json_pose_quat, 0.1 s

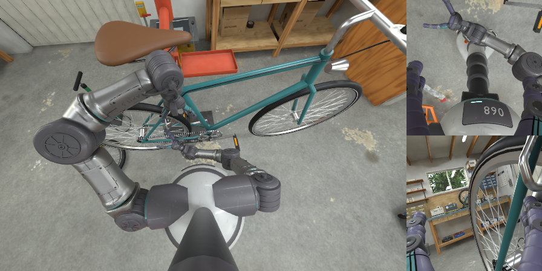R 316 166 941, 41 79 46, 91 -35 -21, 83, tips 0 -50 96, 8 48 97, -8 47 97. L 268 43 1209, 0 0 -100, 0 -100 0, 83, tips 0 50 96, 8 -49 97, -8 -49 97. Camera 38 -7 1583, 39 -5 -92, -12 -99 0
{"right": {"position": [0.316, 0.166, 0.941], "rotation": [0.526, -0.474, -0.217, -0.672], "gripper": 0.083, "thumb": [0.000, -0.050, 0.096], "index": [0.008, 0.048, 0.097], "middle": [-0.008, 0.047, 0.097]}, "left": {"position": [0.268, 0.043, 1.209], "rotation": [0.000, -1.000, -0.001, 0.000], "gripper": 0.083, "thumb": [0.000, 0.050, 0.096], "index": [0.008, -0.049, 0.097], "middle": [-0.008, -0.049, 0.097]}}

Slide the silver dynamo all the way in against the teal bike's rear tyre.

{"right": {"position": [0.333, 0.166, 0.940], "rotation": [0.525, -0.474, -0.217, -0.672], "index": [0.008, 0.049, 0.097], "middle": [-0.008, 0.049, 0.097]}}
